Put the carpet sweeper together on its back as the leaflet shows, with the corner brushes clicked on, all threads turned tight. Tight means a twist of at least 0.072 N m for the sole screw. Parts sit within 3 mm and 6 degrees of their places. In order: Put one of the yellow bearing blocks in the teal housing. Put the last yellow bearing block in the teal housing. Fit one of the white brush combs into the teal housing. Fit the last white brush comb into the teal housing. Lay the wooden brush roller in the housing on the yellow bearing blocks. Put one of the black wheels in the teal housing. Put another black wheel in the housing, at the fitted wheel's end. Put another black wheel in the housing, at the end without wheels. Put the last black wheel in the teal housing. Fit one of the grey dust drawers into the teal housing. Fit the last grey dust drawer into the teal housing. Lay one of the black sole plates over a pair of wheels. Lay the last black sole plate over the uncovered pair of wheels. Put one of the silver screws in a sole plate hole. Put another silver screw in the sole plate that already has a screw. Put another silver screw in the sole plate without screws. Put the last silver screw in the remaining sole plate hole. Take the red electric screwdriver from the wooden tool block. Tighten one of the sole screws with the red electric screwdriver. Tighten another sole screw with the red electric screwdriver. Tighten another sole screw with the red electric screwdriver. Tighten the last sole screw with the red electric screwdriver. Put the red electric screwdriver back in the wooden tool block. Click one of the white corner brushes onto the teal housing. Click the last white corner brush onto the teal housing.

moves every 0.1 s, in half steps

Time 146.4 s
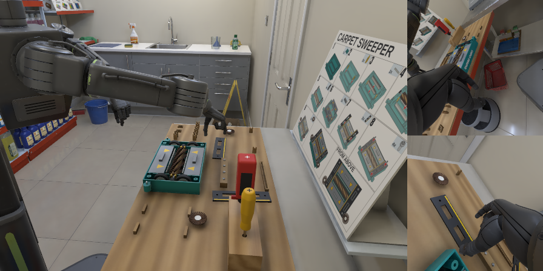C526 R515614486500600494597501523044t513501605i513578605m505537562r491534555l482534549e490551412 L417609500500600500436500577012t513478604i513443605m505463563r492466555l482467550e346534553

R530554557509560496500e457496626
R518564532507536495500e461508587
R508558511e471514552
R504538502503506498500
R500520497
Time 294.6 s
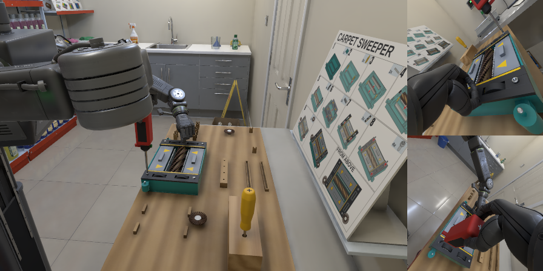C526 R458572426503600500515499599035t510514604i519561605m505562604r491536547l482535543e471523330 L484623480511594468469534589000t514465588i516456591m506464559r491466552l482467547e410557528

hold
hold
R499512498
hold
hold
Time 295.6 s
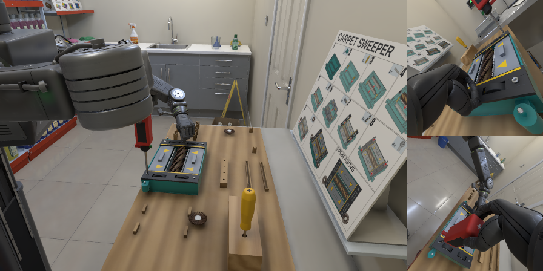C526 R458572426503600500515499599035t512513604i520561605m506562604r491536547l482535543e471523330 L484623480511594468469534589000t514465588i516456591m506464559r491466552l482467547e410557528

hold
hold
hold
hold
hold
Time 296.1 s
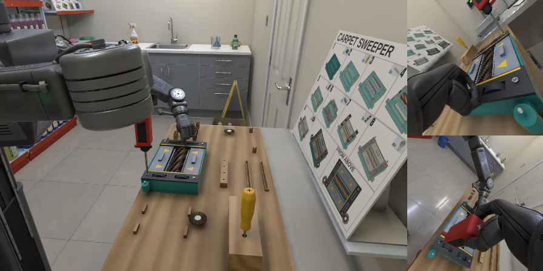C526 R458573426503600500515499599035t509513604i521560605m506562604r491536547l482535543e471524330 L484623480511594468469534589000t514465588i516456591m506464559r491466552l482467547e409557528

Rt511544481
Rt518544481i497482494m497476491
R503506498497502500500t524544481m496475490
Rt525544481
Rt526544481m496474490
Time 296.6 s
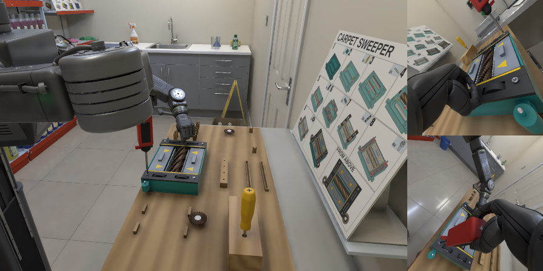C526 R458573426503600501513499599033t500515602i522557604m509563604r491536547l482535543e471524330 L484623480511594468469534589000t514465588i516456591m506464559r491466552l482467547e410557528

hold
hold
Rt525545480i495482494m494474489
hold
hold
hold
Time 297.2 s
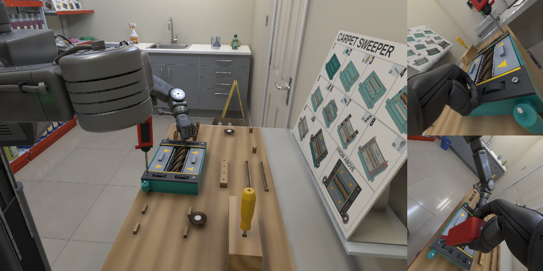C526 R458573426503600501512499599034t501514603i520558604m506564604r491536547l482535543e471524330 L484623480511594468469534589000t514465588i516456591m506464559r491466552l482467547e410557528

Ri498482494m498475490
hold
R500504497
R500500497
R500500497497500500500
R500498497499492498500
R500500497499480498500
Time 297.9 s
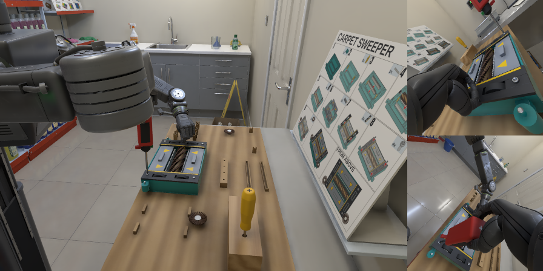C526 R458573426503600501508499600035t504513603i521558605m507563604r491536547l482535543e471524330 L484623480511594468469534589000t514465588i516456591m506464559r491466552l482467547e409557528

R500500497499468498500
R500500497497462500500t521545479i496480493
R499500498498458501500
R499500498498460501500
R499498498500462500500t515546479m499478491
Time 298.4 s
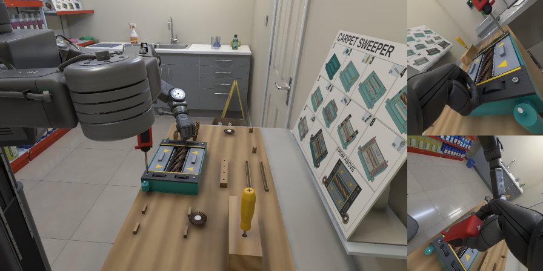C526 R458572426503600501476500597036t515512604i518560605m504561604r491536547l482535543e472527330 L484623480511594468469534589000t514465588i516456591m506464559r491466552l482467547e409557528

R499498498500468500500e504512509
R499496498500474500500
R499496498500480500500m500481492
R498494497500484500500
R499494498500488500500t504545480i500478493
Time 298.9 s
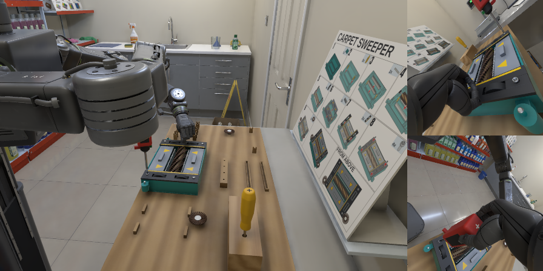C526 R458572426503600502457500590034t522514604i517561605m503559604r491536547l482535543e472529331 L484623480511594468469534589000t514465588i516456591m506464559r491466552l482467547e409557528

R499494498500490500500
R497494500500490500500t501544481m501483493
R497494500500488500500
R497494500500488500500t498543481
R499494498500488500500
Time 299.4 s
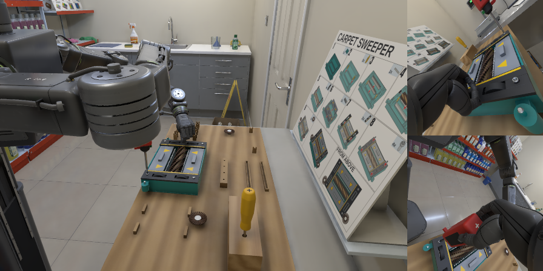C526 R458572426502600502448499586034t523514604i517562605m502559604r491536547l482535543e473531333 L484623480511594468469534589000t514465588i516456591m506464559r491466552l482467547e409557528

Rt496543481i501476492
Rt495542481m502483492
Rt494543481
hold
Rt495543481m501481492
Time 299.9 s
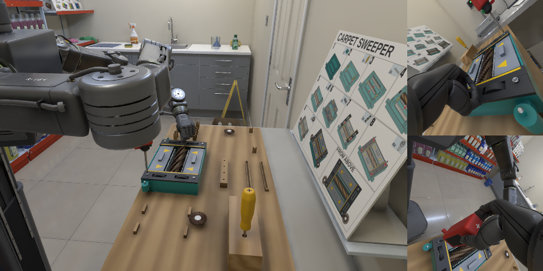C526 R458572426502600502446499584035t518514605i520562605m504561605r491536547l482535543e473531333 L484623480511594468469534589000t514465588i516456591m506464559r491466552l482467547e409557528

hold
hold
R502470496t500543482i498477493m500478491e498480501
R507442493e496464498
R526418482499506498500
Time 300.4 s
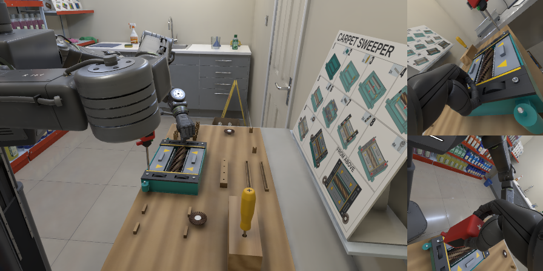C526 R459566425502600502447500585035t509514604i521561605m505563605r491536547l482535543e473528333 L484623480511594468469534589000t514465588i516456591m506464559r491466552l482467547e409557528

R544412469499512498500
R570426453500520500500t507543481i497479493m499477489
R586448442500526500500 L499502498i501502499
R599470435500528500500 L498476497503500500500
R604480432499530498500t509544481 L498450497510500503500
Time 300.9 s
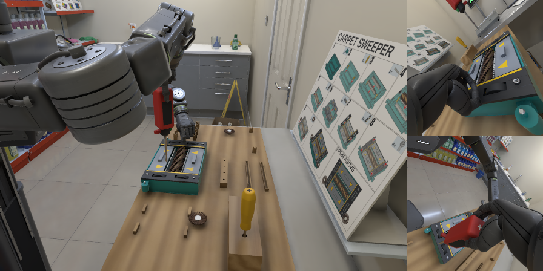C526 R477553414503600502462499592035t508514604i521560605m506563605r491536547l482535543e469524324 L484621480511595469469532589000t515466589i517457591m506464559r491466552l482467547e409557528

R604486432499530498500e480502458 L498436494530500511500
R602488430499530498500e484496470 L499444491546500516500
R601488428499528498500t509544481e486500473 L501464492549500517500
R604490429499530498500e490498483 L501482494538500512500
R605490430498530497500e489482488 L500492497523500508500
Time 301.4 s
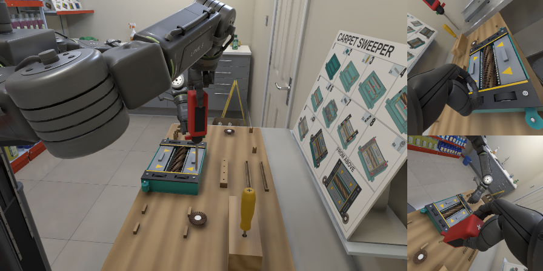C526 R500551399503600501483500599035t512513605i521560605m506562605r491536547l482535543e465524317 L484613480501600498467502594000t515467589i517457591m506464559r491466552l482467547e413546529

R605492433498530497500e495484496
R603492434499530496500e498488501 L497498500503500500500
R599504435499530496500e505500507 Lt500499500
R589532439499526498500e505514507
R575560450499522498500e507524507
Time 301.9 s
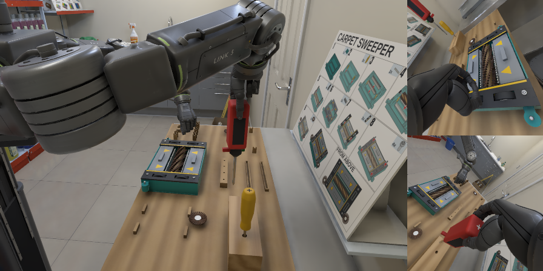C526 R522553385504600500504500600035t512513605i521560605m506562604r491536547l482535543e465523316 L484613480500600500467500594000t514467589i517457591m506464559r491466552l482467547e413545529

R549574465499514498500t507545481
R524572483 Li499502499
R507546493 Lt500498500i499503499
R499520498499502498500 Li500503499
hold
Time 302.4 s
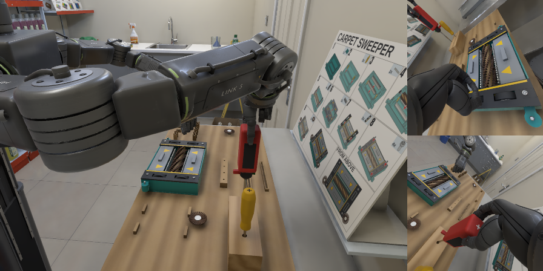C526 R527565381504600499509501600036t514513605i521561605m506561604r491536547l482535543e465528316 L484613480500600500467500594000t514466590i516457592m506464559r491466552l482467547e413545529

hold
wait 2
Lt501499500
R496496501
L496500498i501502499
R496496501 Li500502499
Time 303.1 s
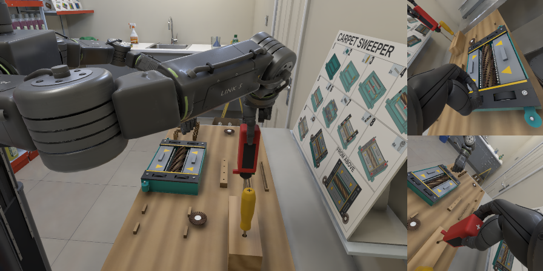C526 R527565382505600499510501600036t515513605i521561605m505561604r491536547l482535543e465528316 L484613480500600500467500594000t514467590i517457592m506464559r491466552l482467547e413545529

hold
hold
R497504500
R498512497
R498516497
R498518497
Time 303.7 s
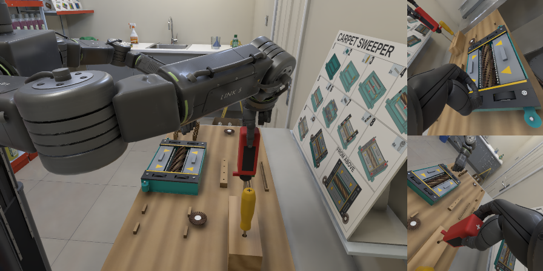C526 R527567381505600499510501600036t515513605i521561605m505561604r491536547l482535543e465529316 L484613480500600500467500594000t514467590i516457592m506464559r491466552l482467547e413545529

R497518500t503545481m499479491
R497518500
R497514500 L497498500
R497510500
R497506500
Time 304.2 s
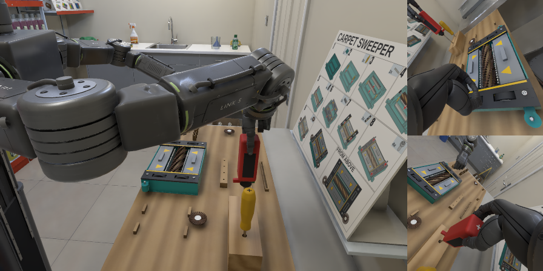C526 R528571381505600499510501600036t513513605i521560605m506561604r491536547l482535543e465531316 L484613480500600500467500594000t514467590i516457592m506464559r491466552l482467547e413545529

hold
hold
hold
R496510498
R496524498500502500500
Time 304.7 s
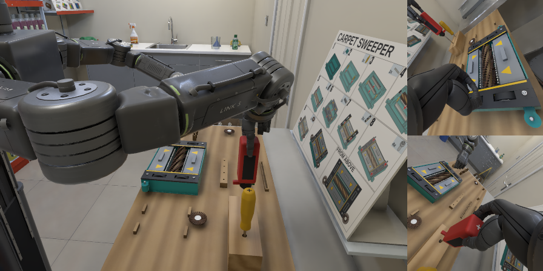C526 R527573381504600499510501600036t513513605i521560605m506561604r491536547l482535543e465532316 L484613480500600500467500594000t514467590i516457592m506464559r491466552l482467547e413545529

R496536498
R499538498502504499500
R498536497
R496532498502504499500e503510500
R496526498500502500500
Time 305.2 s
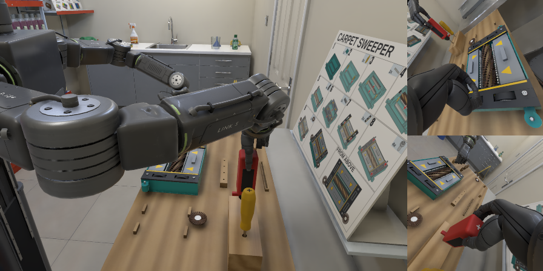C526 R528581381505600499512500599036t513513605i521560605m506561604r491536547l482535543e465535315 L484613480500600500467500594000t514467590i516457592m506464559r491466552l482467547e413545529

R497520500
hold
hold
hold
R497476500
R497452500
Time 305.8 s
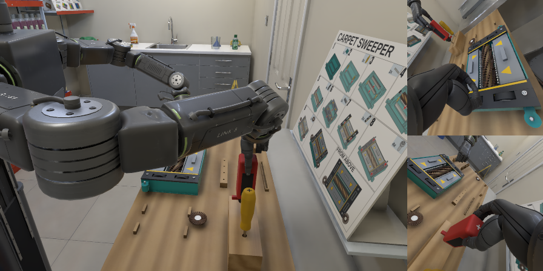C526 R528583381504600499513500599036t513513605i521560605m506561604r491536547l482535543e465536315 L484613480500600500467500594000t514467590i516457592m506464559r491466552l482467547e413545529

R497420500 L497504500493500497500
R496398501 L496512501484502494500
R494380502e503448510 L495518503477502492500
R489374508500502500500e502444513 L495520503476502490500
R474384528500506500500e498444511 L497520502476500490500
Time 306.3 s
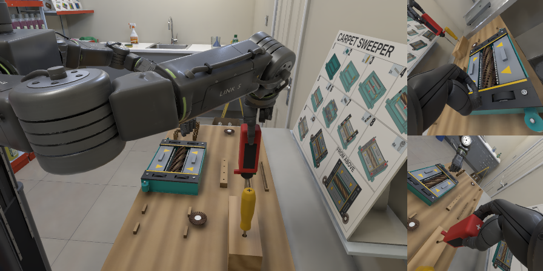C526 R527562381505600499513500599036t513513605i521560605m506561604r491536547l482535543e465527315 L484616480504599489468512594000t514467590i516457592m506464559r491466552l482467547e411548529

R455406551500510500500 L497520502477500492500
R436446572500514500500 L495520503477502492500
R426484586500516500500 L495520503477502492500
R421512593500518500500 L497518502480502492500
R419524594501520502500e507482520 L497516500484500494500
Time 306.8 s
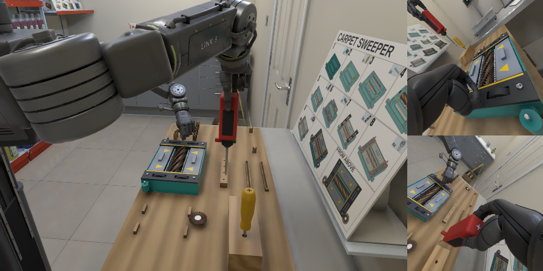C526 R515551397505600498523501597036t513513605i521560605m506561604r491536547l482535543e464520317 L483620480509595471470530591000t514467590i516457592m506464559r491466552l482467547e409555529

R418532595501520502500e511480529 L499516498490500497500
R420536591503518500500e514478537 L499514498
R424548586500516500500 L496512498
R434558576500514500500 L497510500
R452564553500512500500
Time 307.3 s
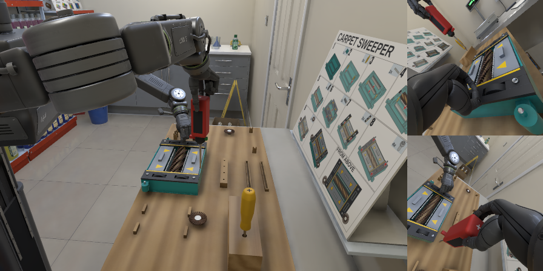C526 R498561417504600497537501593036t513513605i521560605m506561604r491536547l482535543e468516325 L483623480511594467471534589000t514466590i516457592m506464559r491466552l482467547e409557528

R471562532
R486542512 L498508497
R495520503
Li501502499
Lt501501500
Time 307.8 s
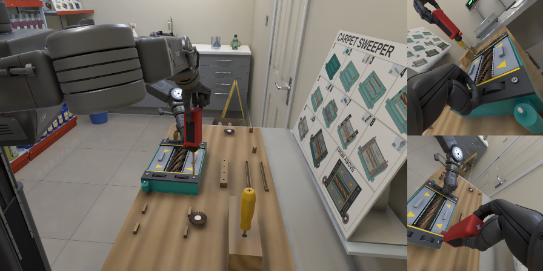C526 R495570422504600497540501592036t513513605i521560605m506561604r491536547l482535543e470518328 L483623480510594468471534590000t514465590i516457592m506464559r491466552l482467547e409557528

hold
Lt500501500
hold
hold
R500496497
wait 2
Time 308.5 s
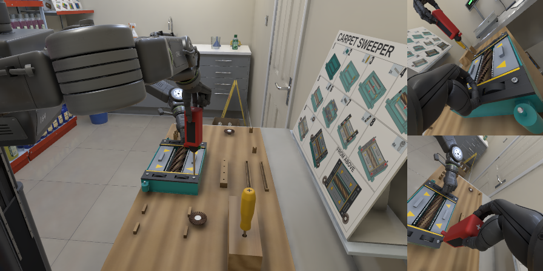C526 R495569421504600498540501592036t513513605i521560605m506561604r491536547l482535543e470518328 L483623480510594468471534590000t514466589i517457592m506464559r491466552l482467547e410558528

hold
R500498500503504500500t506545481
R498498501504508502500
R498498501
R498498501501504502500
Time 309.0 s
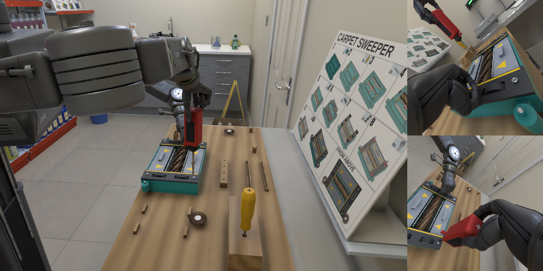C526 R495569422503600499543499590036t514513605i521561605m506561604r491536547l482535543e469518328 L483623480510594468471534590000t514466589i517457592m506464559r491466552l482467547e409558528

hold
hold
hold
R501498494
R503498493
R503504493
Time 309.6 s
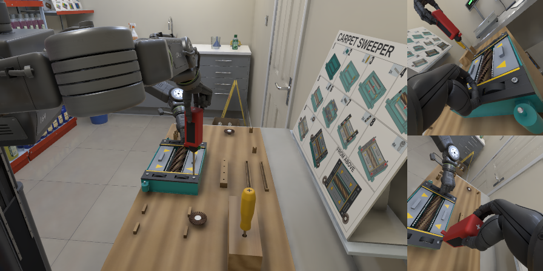C526 R496570421503600499543500590036t514513605i521561605m506561604r491536547l482535543e469519327 L483623480510594468471534590000t514466589i517457592m506464559r491466552l482467547e410558528

R499510496
R499514498
R499512498
R499508498
Li500502498
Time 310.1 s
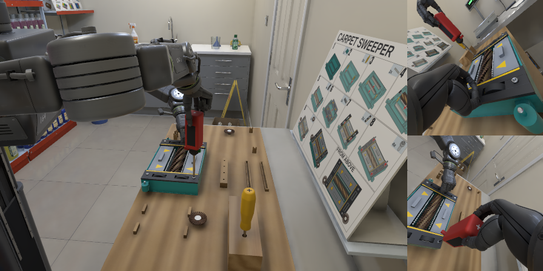C526 R496572421503600499543499590036t514513605i521561605m506561604r491536547l482535543e470520327 L483623480510594468471534590000t514466589i517457592m506464559r491466552l482467547e410557528

Rt504545481
hold
Li500502499
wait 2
R500504500
R500506500
R500510500
hold
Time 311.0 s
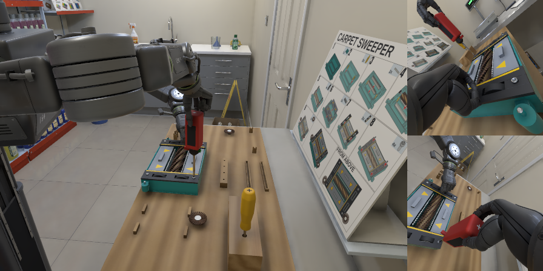C526 R496572421503600499543499590035t513513605i521560605m506561604r491536547l482535543e470520327 L483623480511594468471534590000t514465589i516457592m506464559r491466552l482467547e410558528

hold
R499508498
hold
hold
hold
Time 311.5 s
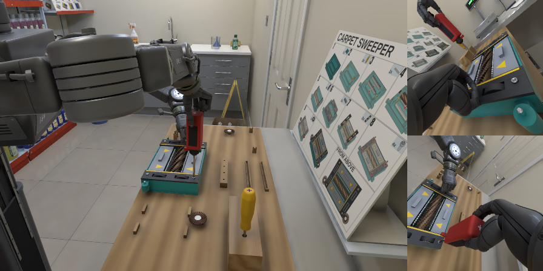C526 R496573421503600499543499591035t508513604i521560605m507563604r491536547l482535543e470520327 L483623480510594468471534590000t514465589i516457592m506464559r491466552l482467547e410558528

hold
R500506497t515544481i496481494m497475490
hold
Rt523543481m496473489
Rt525543481
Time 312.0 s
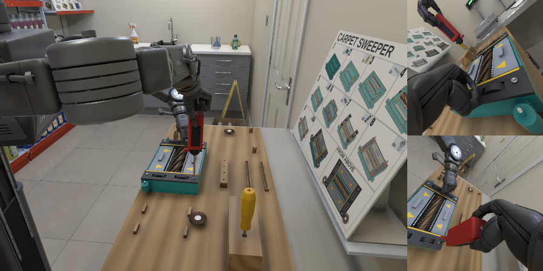C526 R496573421503600500541498591033t499515603i522558605m512563604r491536547l482535543e470521327 L483623480510594468471534590000t514465589i516457592m506464559r491466552l482467547e410558528

Rt526544480m494473488
hold
hold
Rt525544480i495481494
Lt501501501
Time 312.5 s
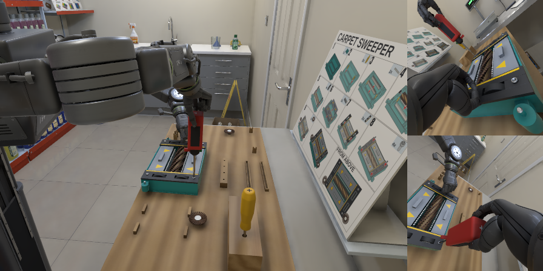C526 R495573421503600500541498591034t501514603i520558605m507564604r491536547l482535543e470521327 L483623480510594468471534590000t514465589i516457592m506464559r491466552l482467547e410558528

hold
Ri497481493m497474489
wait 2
R500502497
R500498497
R500498497497500500500e500492503
R500498497497492500500e500494503
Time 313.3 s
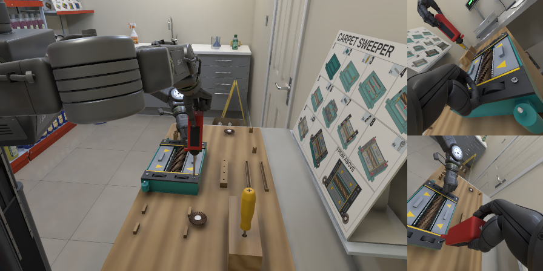C526 R496573421503600500539499592035t503514603i520559605m507564604r491536547l482535543e470521327 L483623480510594468471534590000t514465589i516457592m506464559r491466552l482467547e410558528

R500498497499478498500
R500498497499468498500
R500498497500460500500
R500498497498458501500t519545479i498479493m498476490
R499498498500460500500
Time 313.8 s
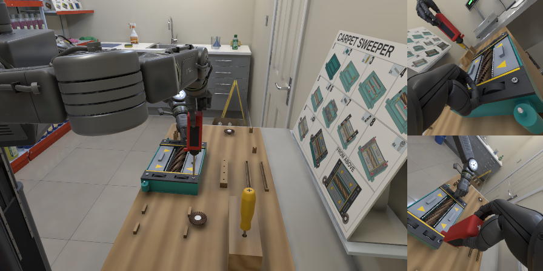C526 R496572421503600500511500599036t514513605i519561605m504562604r491536547l482535543e470524327 L483623480510594468471534590000t514465589i516457592m506464559r491466552l482467547e409558528

R499498498500462500500m499478491
R497496500500470500500
R497496500500476500500t510545479m501481492
R497494500500482500500
R499492498500484500500t505545480m502483493 Li500502499
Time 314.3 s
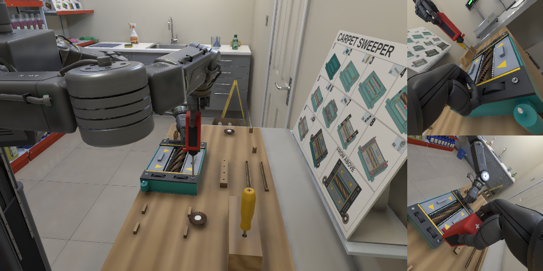C526 R496572421503600501488500599034t523513604i519561605m503559604r491536547l482535543e472528329 L483623480510594468471534590000t514465589i516457592m506464559r491466552l482467547e409558528

R500492500500486500500e503500508
R500492500500488500500t500544480i498477492e503500508
R497492500500488500500t498543481m501482492e503500508
R497494500500488500500e504502512 Li501501499
R499494498500488500500t496543481
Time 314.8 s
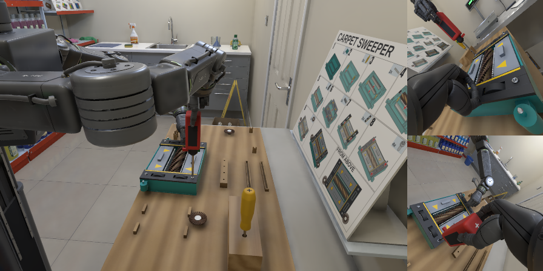C526 R496572421503600501477499597033t525514604i516562605m505559604r491536547l482535543e472529330 L483623480510594468471534590000t514465589i516456592m506464559r491466552l482467547e409557528

R499494498500488500500
Rt494543481 Li500502499
Rt493543481
Rt492543481i501477492
hold
